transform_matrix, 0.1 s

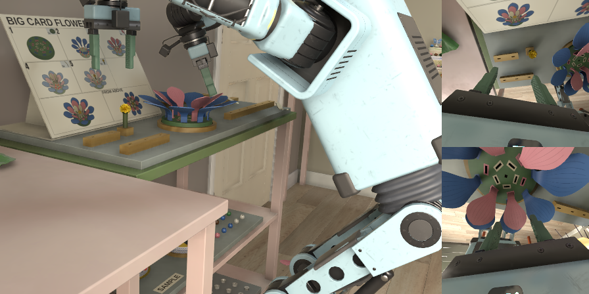R 384 20 921, -32 -19 -93, 52 -85 -1, 59. L 485 292 991, -1 0 -100, -36 -93 0, 71. Base. Camera -219 1121 1085, 44 -86 -25, -88 -47 5
right matrix: 0.792 0.520 -0.320 0.384 0.484 -0.854 -0.189 0.020 -0.371 -0.005 -0.928 0.921; gripper: 0.059
left matrix: 0.931 -0.365 -0.005 0.485 -0.365 -0.931 -0.002 0.292 -0.004 0.004 -1.000 0.991; gripper: 0.071
base: 0.000 0.000 0.000

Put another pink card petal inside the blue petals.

right matrix: 0.753 0.590 -0.292 0.397 0.544 -0.807 -0.229 0.013 -0.371 0.013 -0.928 0.941; gripper: 0.063
left matrix: 0.931 -0.365 -0.005 0.484 -0.365 -0.931 -0.002 0.292 -0.004 0.004 -1.000 0.991
